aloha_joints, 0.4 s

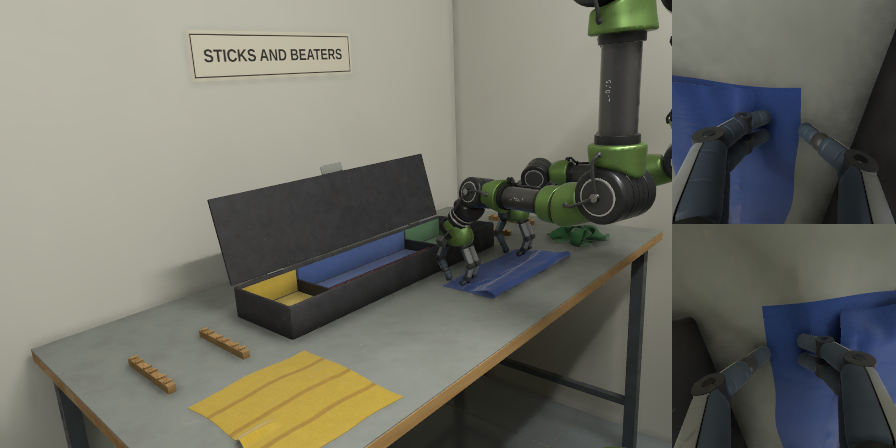R joints -13 -8 98 -11 -51 -162, 468 -149 817, 0 0 -100, -100 1 0, 30, tips 0 -24 146, 12 23 147, -12 23 146. L joints -15 -8 97 -12 -51 -161, 469 136 817, 0 0 -100, 100 0 0, 30, tips 0 25 145, 12 -23 146, -12 -23 146. Torso joints 716. Base. Camera -282 1231 1295, 72 -66 -24, -69 -72 -8
[-0.262, -0.137, 1.699, -0.216, -0.892, -2.807, 0.24, 0.000, 0.025, 0.145, 0.012, -0.023, 0.146, -0.012, -0.023, 0.146, -0.227, -0.148, 1.710, -0.196, -0.885, -2.835, 0.24, 0.000, -0.024, 0.146, 0.012, 0.023, 0.147, -0.012, 0.023, 0.146, 0.716, 0.000, 0.000, 0.000]

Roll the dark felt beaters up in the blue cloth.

[-0.262, -0.135, 1.694, -0.216, -0.889, -2.806, 0.19, 0.000, 0.021, 0.145, 0.012, -0.019, 0.146, -0.012, -0.019, 0.146, -0.226, -0.146, 1.703, -0.196, -0.881, -2.835, 0.18, 0.000, -0.019, 0.146, 0.012, 0.019, 0.147, -0.012, 0.019, 0.146, 0.715, 0.000, 0.000, 0.000]
